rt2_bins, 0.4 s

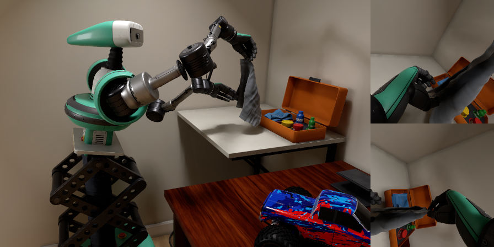R 665 -65 349, 50 -30 -81, 75 62 23, 0, tips 16 47 124, 21 60 125, 4 47 126, -12 47 122, -27 49 109. L 631 -21 175, 84 -34 -43, -38 -93 0, 35, tips 15 -22 125, 21 -71 126, 4 -72 125, -13 -72 122, -27 -74 109. Base. Camera -102 -1298 498, 33 89 -31, 94 -35 1

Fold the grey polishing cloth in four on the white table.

0 128 128 128 128 128 128 254 128 128 128 128 128 128 128 128 128 128 128 128 128 128 128 128 128 128 128 128 128 206 128 124 128 128 133 128 128 132 128 128 132 128 128 132 128 128 128 128
